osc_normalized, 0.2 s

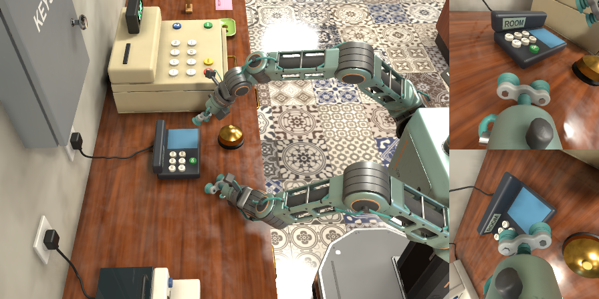R 737 -232 119, 61 2 -79, -51 -75 -41, 40. L 698 -40 38, 64 -67 -37, -73 -68 -1, 40. Camera 685 763 1125, -1 -65 -76, -100 3 -1

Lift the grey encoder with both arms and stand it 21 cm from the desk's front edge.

[0.016, 0.002, -0.017, 0.002, -0.009, -0.006, -1.00, 0.016, -0.013, -0.021, -0.032, -0.005, 0.019, -1.00]
